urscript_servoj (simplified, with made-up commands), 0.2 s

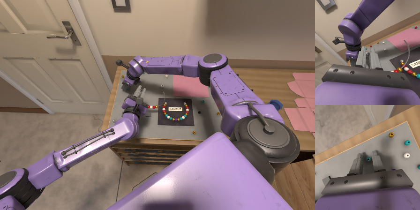R joints 74 36 82 68 76 46 -20, 666 -170 846, 38 32 -87, 65 -76 0, 30. L joints 58 12 84 97 -43 53 46, 494 -193 972, 72 -68 -14, -63 -56 -54, 13. Torso joints 803. Base. Head -32 58. Camera 108 -37 1504, 44 -28 -85, -54 -84 0
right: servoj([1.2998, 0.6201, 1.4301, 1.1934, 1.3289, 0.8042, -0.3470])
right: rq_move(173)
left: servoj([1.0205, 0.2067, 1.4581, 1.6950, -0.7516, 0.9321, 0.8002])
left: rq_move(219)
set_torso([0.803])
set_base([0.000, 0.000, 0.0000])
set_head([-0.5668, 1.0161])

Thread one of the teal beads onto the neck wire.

right: servoj([1.2712, 0.6000, 1.4320, 1.1563, 1.3392, 0.7786, -0.3608])
left: rq_move(255)
